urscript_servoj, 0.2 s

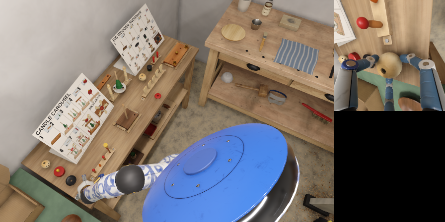R joints -77 43 -17 107 -43 19 -55, 383 424 31, 49 8 -87, -82 37 -43, 53, tips 0 -35 146, 30 17 146, -30 17 146. Torso joints 539. Base. Camera -103 286 1281, 39 -33 -86, -64 -76 0
servoj([-1.3430, 0.7494, -0.2956, 1.8667, -0.7430, 0.3397, -0.9516])
rq_move(159)
set_thumb([0.000, -0.035, 0.146])
set_index([0.030, 0.017, 0.146])
set_middle([-0.030, 0.017, 0.146])
set_torso([0.539])
set_base([0.000, 0.000, 0.0000])

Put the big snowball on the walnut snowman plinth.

servoj([-1.3291, 0.7163, -0.2777, 1.8699, -0.7370, 0.3672, -0.9742])
rq_move(185)
set_thumb([0.000, -0.025, 0.143])
set_index([0.015, 0.009, 0.141])
set_middle([-0.016, 0.009, 0.141])
